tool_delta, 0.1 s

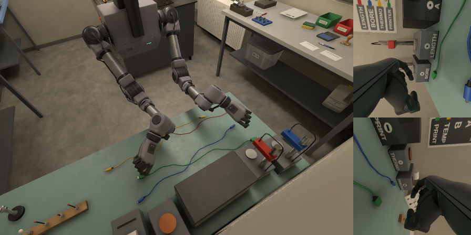R -205 707 288, -73 62 -29, 25 -15 -96, 15, tips 15 25 108, 23 67 110, 5 44 74, -11 40 66, -27 38 59. L 324 707 531, 79 61 11, -25 16 96, 15, tips 16 -25 108, 23 -68 110, 5 -44 74, -11 -40 66, -27 -38 60. Base. Camera 815, -4 78 62, 100 5 0

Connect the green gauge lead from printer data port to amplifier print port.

R516497513t500500500i500501499m500500500r500500500l500500500 L516503512t500500500i500499500m500500500r500500500l500500501
